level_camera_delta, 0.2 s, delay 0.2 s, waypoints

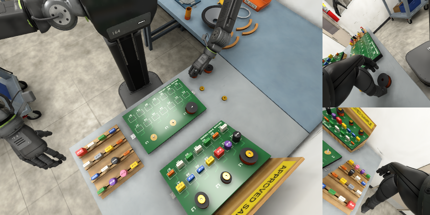R -338 457 46, 0 100 0, 60 0 -80, 81, tips 13 -10 103, 18 89 104, 3 90 105, -11 90 102, -24 88 86. L 175 680 468, 0 100 0, 75 0 66, 51, tips 13 -8 105, 20 -71 105, 5 -71 106, -8 -34 55, -18 -33 50. Base. Camera 702, -2 94 35, 100 2 0

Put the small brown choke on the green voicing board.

R500500499t500500500 L500508500500498500501t500500500i500500500m500500500r500500500l500500500 B500500500
